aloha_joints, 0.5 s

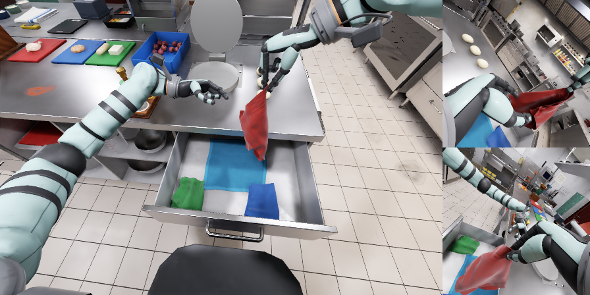R joints 116 67 -87 103 149 -57 1, 468 -53 1112, -15 15 -98, 36 93 9, 0, tips 11 32 106, 14 43 105, 5 38 53. L joints 57 43 -32 82 151 -76 53, 517 56 1031, -64 -77 -4, -75 61 27, 24, tips 13 -14 104, 12 -65 106, 6 -37 63. Torso joints 215. Base. Head 6 46. Camera 156 8 1326, 57 7 -82, 10 -100 -2
[0.988, 0.748, -0.564, 1.423, 2.632, -1.318, 0.923, 0.30, 0.013, -0.014, 0.104, 0.012, -0.065, 0.106, 0.006, -0.037, 0.063, 2.022, 1.165, -1.519, 1.801, 2.603, -1.002, 0.010, 0.00, 0.011, 0.032, 0.106, 0.014, 0.043, 0.105, 0.005, 0.038, 0.053, 0.215, 0.000, 0.000, 0.000, 0.098, 0.799]

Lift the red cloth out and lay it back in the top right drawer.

[0.958, 0.622, -0.509, 1.412, 2.610, -1.366, 0.882, 0.30, 0.013, -0.014, 0.104, 0.013, -0.065, 0.106, 0.006, -0.037, 0.063, 2.023, 1.166, -1.519, 1.801, 2.604, -1.003, 0.011, 0.00, 0.014, 0.047, 0.101, 0.016, 0.031, 0.101, 0.005, 0.038, 0.053, 0.215, 0.000, 0.000, 0.000, 0.100, 0.799]
